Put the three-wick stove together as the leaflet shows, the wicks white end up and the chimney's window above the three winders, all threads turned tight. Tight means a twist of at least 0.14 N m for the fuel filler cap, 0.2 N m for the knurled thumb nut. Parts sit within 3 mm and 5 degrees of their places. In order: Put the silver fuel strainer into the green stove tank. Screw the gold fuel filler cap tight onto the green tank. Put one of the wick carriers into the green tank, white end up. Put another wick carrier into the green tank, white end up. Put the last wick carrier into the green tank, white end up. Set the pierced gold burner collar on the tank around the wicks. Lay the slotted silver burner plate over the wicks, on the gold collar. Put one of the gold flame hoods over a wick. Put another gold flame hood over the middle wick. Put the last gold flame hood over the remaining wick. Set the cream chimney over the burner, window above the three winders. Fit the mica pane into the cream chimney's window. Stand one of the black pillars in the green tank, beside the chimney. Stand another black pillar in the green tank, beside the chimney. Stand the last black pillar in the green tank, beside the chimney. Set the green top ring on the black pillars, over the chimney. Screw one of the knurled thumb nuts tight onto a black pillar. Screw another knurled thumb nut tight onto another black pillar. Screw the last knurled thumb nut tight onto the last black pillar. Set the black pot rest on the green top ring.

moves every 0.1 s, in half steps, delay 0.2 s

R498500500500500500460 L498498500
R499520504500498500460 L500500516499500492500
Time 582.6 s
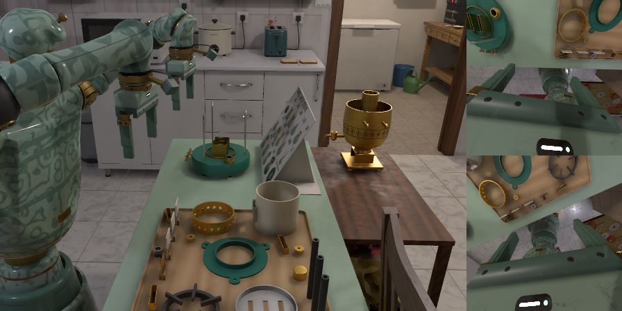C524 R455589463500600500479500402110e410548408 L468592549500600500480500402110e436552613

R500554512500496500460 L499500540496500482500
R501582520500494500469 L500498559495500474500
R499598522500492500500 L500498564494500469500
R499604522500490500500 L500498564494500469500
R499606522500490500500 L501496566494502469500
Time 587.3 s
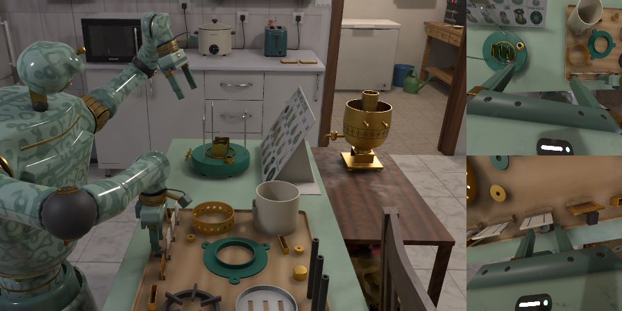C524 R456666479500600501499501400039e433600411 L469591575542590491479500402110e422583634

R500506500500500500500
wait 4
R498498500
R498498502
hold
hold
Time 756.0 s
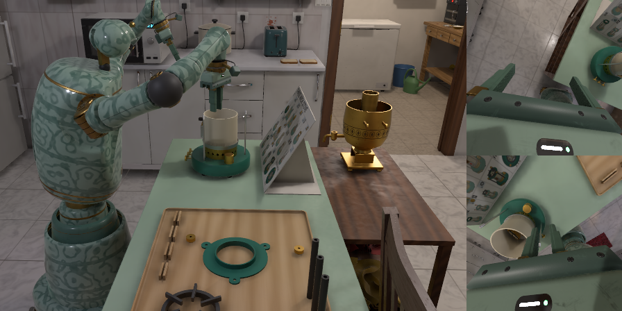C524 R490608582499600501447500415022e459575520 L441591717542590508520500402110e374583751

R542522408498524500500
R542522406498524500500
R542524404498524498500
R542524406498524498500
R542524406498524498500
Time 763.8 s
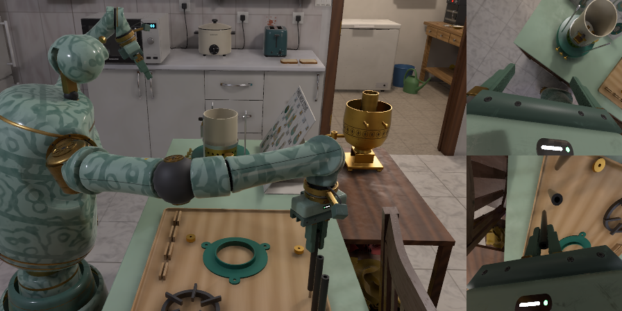C524 R550638443501600501412501452014e479592431 L423591636539590517540500408110e351583656

R457446574
R452456583500502502500
R451462585
R449464587502502502500
R451464589502504500500
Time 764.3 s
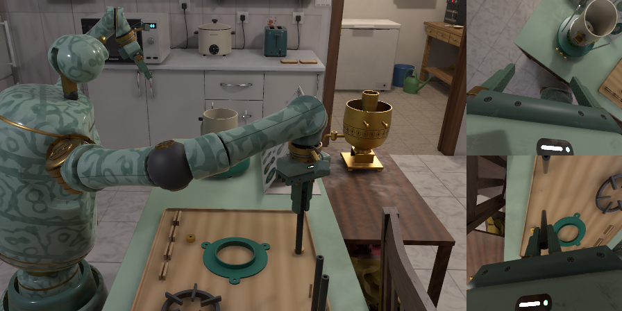C524 R542622458501600500412501453014e476585431 L423591636539591517540500408110e351583656

R451464589
R449464589500502502500
R449464587500502502500
R451464587
R451464587502504500500
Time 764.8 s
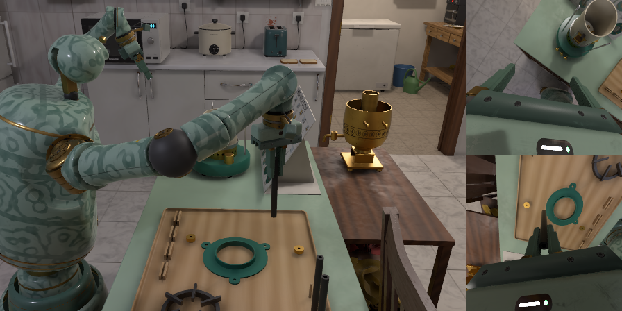C524 R528613482500600500411500455014e477580435 L423591636539591517540500408110e351583656

R451464587
R451464587
R449464589500502502500
R449466587
R451466585502504500500e506482564
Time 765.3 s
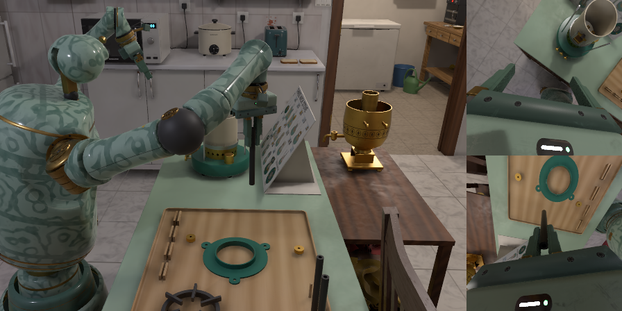C524 R515603506500600501410501457014e480573448 L423591636539591517540500408110e351583656

R453464585e503482568
R451464587500502500500e495478573
R451464587500502500500
R451464587
R451464585502502500500
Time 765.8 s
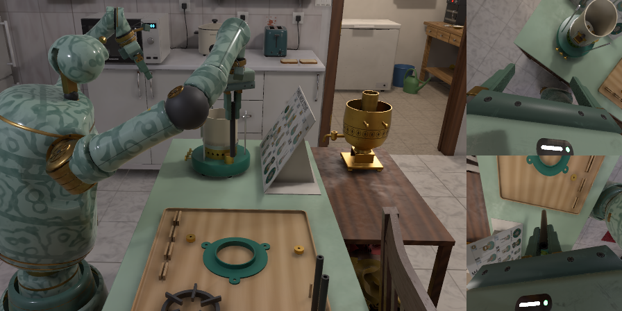C524 R502593530500600500409500459014e480567467 L424591636539591517540500408110e351583656

R451464585502504500500
R451464585
R453464585
R461470570500502498500
R470478550
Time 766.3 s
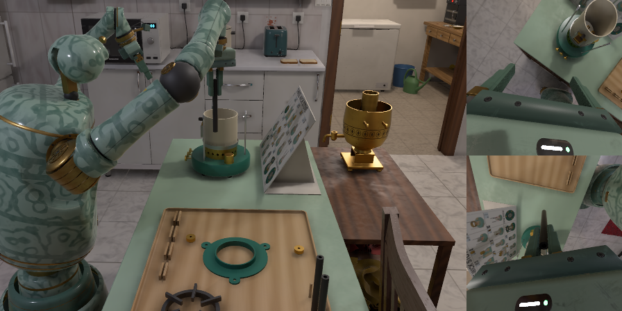C524 R490585551499600500408499462014e473559490 L423591636539591517540500408110e351583656

R485488526
R495496507502500500500
hold
hold
hold
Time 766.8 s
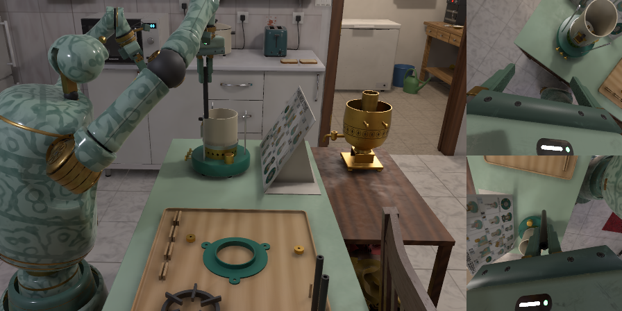C524 R482579566500600500407500463014e464556503 L423591636539590517540500408110e351583656

hold
R500498498
hold
R500498498
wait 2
B501502500
B503507500
B507515500
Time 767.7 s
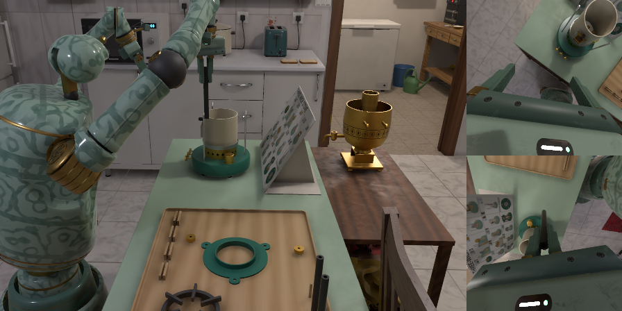C524 R482579565500600501407500462014e465556502 L423591636539590517540500408110e351583656

B510523500
B514530500
B517537500
B519542500
B520546500
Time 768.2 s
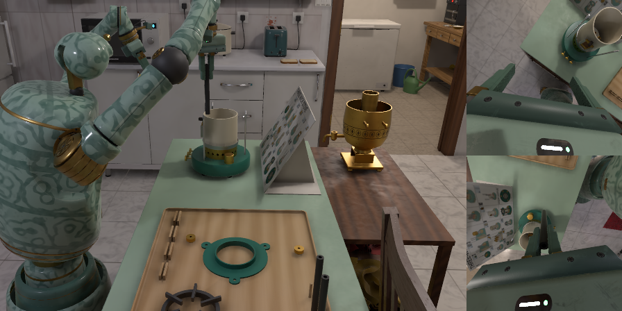C524 R482579578500600501407500462014e465556513 L424591649539590517540500408110e351583667

B522549500
B523551499
B523551500
B522549500
B521546500
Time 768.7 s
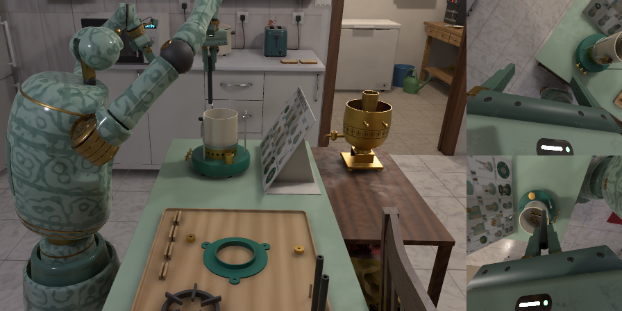C524 R483579604500600501407500463014e465556541 L424591674539590517539500408110e351583695

B519542500
B516537500
B513531500
B511524500
B508516500
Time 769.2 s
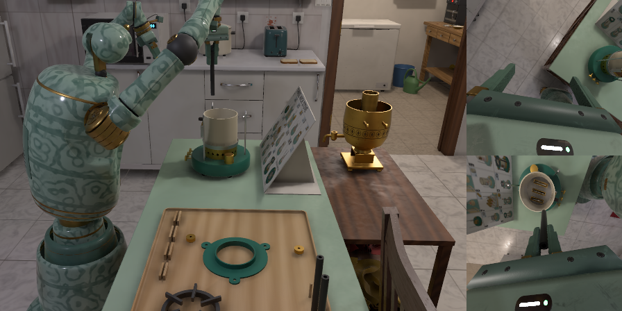C524 R483579632500600500407500463014e465556567 L424591703539591516539500408110e352583721

B504508500
hold
hold
hold
hold
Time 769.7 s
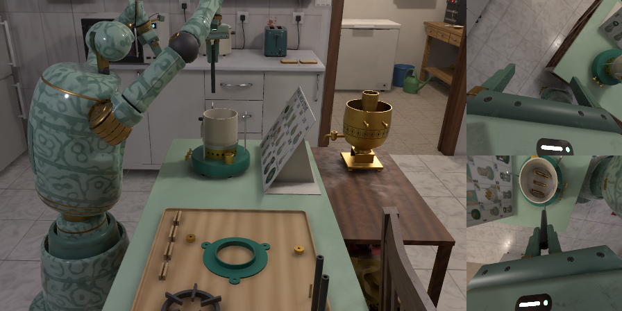C524 R483579638500600501407500463014e466556575 L424591709539590517539500408110e352583729

R500522502
R498540500502500502500
R500530500
hold
hold
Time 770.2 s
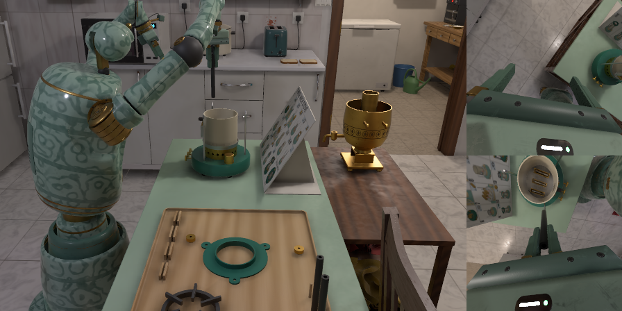C524 R483585639499600501407500463014e469559573 L424591709539591517539500408110e352583729

hold
R495502507
R492506515
R494512513
R497516504
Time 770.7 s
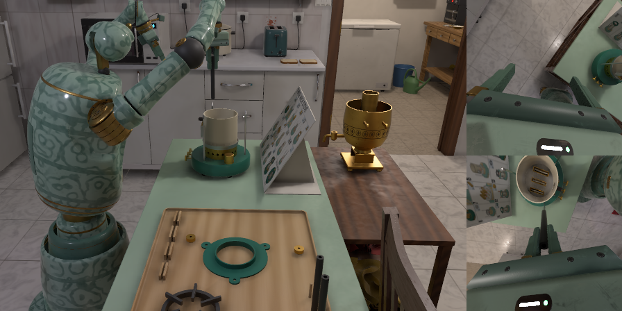C524 R483586640499600501407499463014e470560574 L425591709539590517539500408110e352583729

R500516498
R500516498
R498510498
R498504498
hold
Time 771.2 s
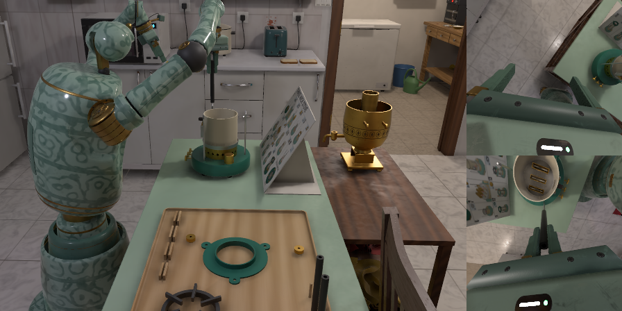C524 R482590641499600501407500463014e472562574 L425591709539591517539500408110e352583729

hold
R500528500
R500562500
R500580500
R500584498
R500588498e535564489
